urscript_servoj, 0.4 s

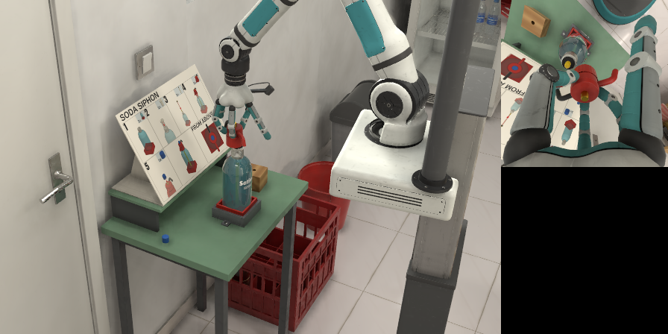R joints 12 26 116 0 39 -78, 523 -99 328, 0 0 -100, 41 91 0, 40, tips 0 -27 146, 100 -32 140, 17 23 146, -16 23 146, -89 -29 145. Torso joints 863. Camera -114 1542 1311, 28 -80 -53, -94 -35 2
servoj([0.2132, 0.4482, 2.0177, 0.0004, 0.6735, -1.3645])
rq_move(191)
set_thumb([0.000, -0.027, 0.146])
set_index([0.100, -0.032, 0.140])
set_middle([0.017, 0.023, 0.146])
set_ring([-0.016, 0.023, 0.146])
set_little([-0.089, -0.029, 0.145])
set_torso([0.863])

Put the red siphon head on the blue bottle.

servoj([0.2804, 0.4663, 1.9692, 0.0022, 0.7079, -1.9386])
rq_move(215)
set_thumb([0.000, -0.005, 0.134])
set_index([0.099, -0.032, 0.140])
set_middle([0.004, 0.004, 0.135])
set_ring([-0.005, 0.006, 0.136])
